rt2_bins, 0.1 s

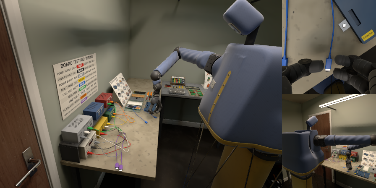R 443 -451 46, 1 0 -100, -72 -69 -1, 18, tips 0 -21 158, 15 20 160, -15 19 160. Base. Camera 532 770 739, 4 -92 -38, -100 -6 5

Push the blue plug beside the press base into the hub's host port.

0 128 128 128 128 128 128 224 128 128 128 128 128 128 128 128 128 128 128 128
